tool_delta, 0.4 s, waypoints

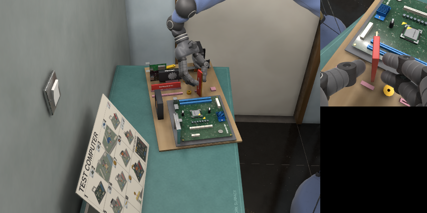R 136 1050 1342, 36 73 -58, -85 1 -52, 24, tips 0 -24 176, 15 22 178, -15 22 178. Base. Camera 1939, -2 67 74, 100 3 0

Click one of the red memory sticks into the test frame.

R499501499500523500499t500500500i500500500m500500500 B500500500
